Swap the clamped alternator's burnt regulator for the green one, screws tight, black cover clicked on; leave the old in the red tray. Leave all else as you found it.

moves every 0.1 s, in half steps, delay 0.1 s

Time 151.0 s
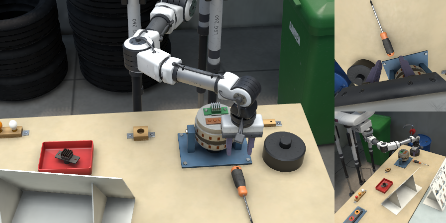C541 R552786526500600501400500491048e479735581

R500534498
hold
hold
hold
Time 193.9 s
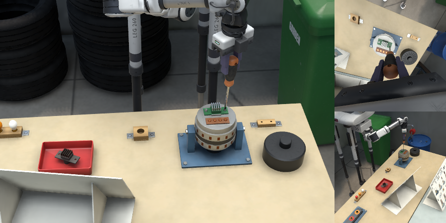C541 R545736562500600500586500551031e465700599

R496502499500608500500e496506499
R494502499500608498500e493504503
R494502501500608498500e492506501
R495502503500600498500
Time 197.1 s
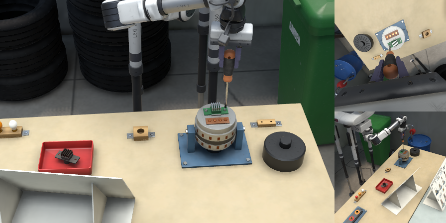C541 R544734565500600500400500501031e464708596

R494500497500378500500e499518492
R495502495500388502500e504528485
R497508495500428500500e502522490
R500512500500472500500e496502501
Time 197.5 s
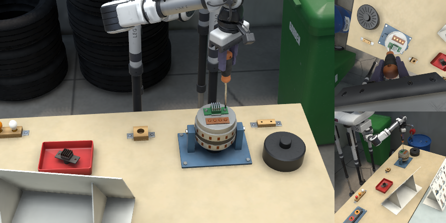C541 R543734564500600500434500425031e464711594

Re493488509
R502504500498504500500e494482511
R502504500500526500500e494480513
R502504500500554500500
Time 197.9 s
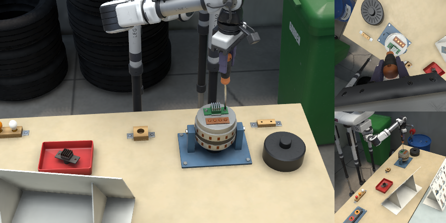C541 R542736564500600500443500418031e463710595

R504502503500582498500
R506502503500598498500
R508502503500606500500e499464522
R508502501500606500500
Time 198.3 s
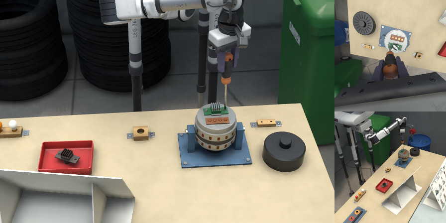C541 R543736565500600500409500458031e463705598

R506502499500606498500e503484509
R507502497500608498500e503502496
R507502497500608498500e505500497
R507502497500600498500e503506494
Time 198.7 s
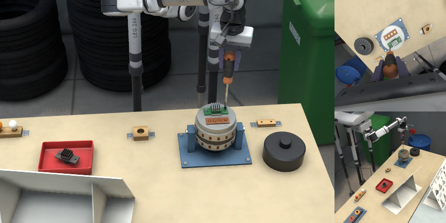C541 R544736565500600500406500533031e463700600

R505502497500564498500e501512492
hold
hold
R500502500
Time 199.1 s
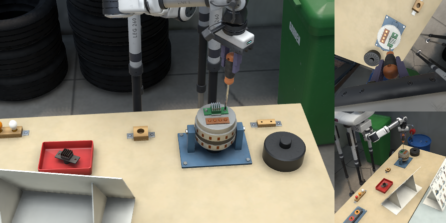C541 R545736564500600500432499573031e464701599

R500502500498506500500
R502502498500544500500
R503502496500584500500e502496500
R503502494500604498500e503506494
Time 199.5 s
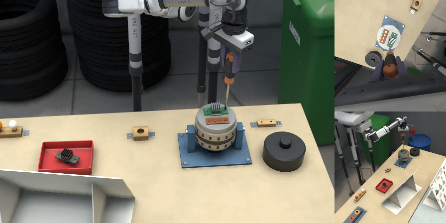C541 R545736564500600500441500581031e464700600

R503504494500608498500e500504498
R501502494500608498500e501506496
R501504494500610500500
R499504494500610498500e500500500
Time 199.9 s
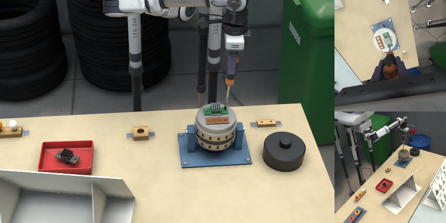C541 R545736563500600500513500599031e465701599

R499504494500604498500
R499504496500568498500
R500504498500530498500
hold
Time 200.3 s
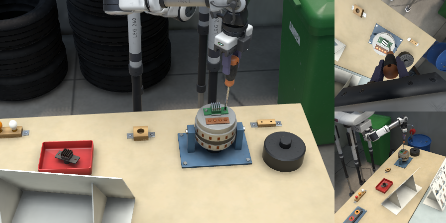C541 R545736562500600500570500571031e465699600

hold
R498504498502532498500e498520488
R496504497502558498500
R496504497502572498500e500498502
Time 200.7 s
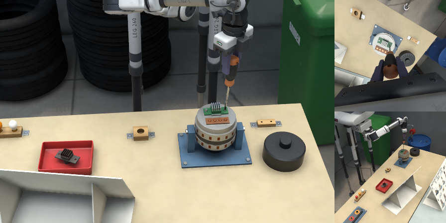C541 R545736562500600499577501564031e465700600

R498504498502568500500e498506498
R498504498502546500500
hold
R500504500500510498500
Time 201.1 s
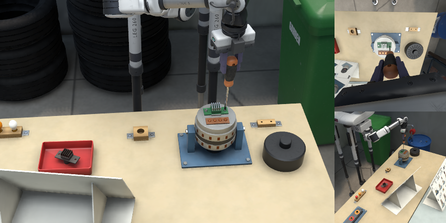C541 R545736562499600500596501529031e465701599

hold
hold
R500502500502502500500
R500500498502498500500
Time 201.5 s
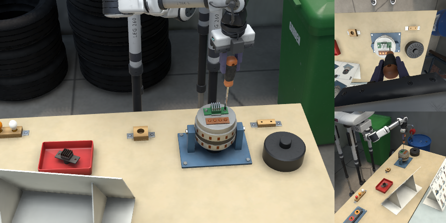C541 R544736562500600499596501527031e465701599

R500492500
R500484500
R500474502
R500470502500496500500
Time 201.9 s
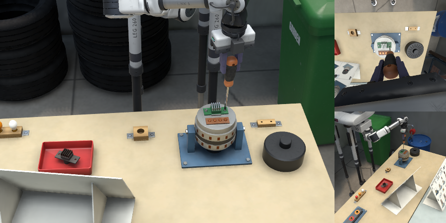C541 R544735562500600500596500528031e465701599

R498474500500480500500
R496478499500460500500
R492482501500432500500
R488484500500410500500e501532482
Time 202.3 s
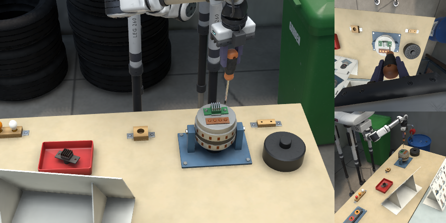C541 R544729562500600500591500542031e466701598

R488488500500398500500e497518493
R488490502498394500500e494508499
R485492504498394502500e491500505
R483496503500394502500e489498508
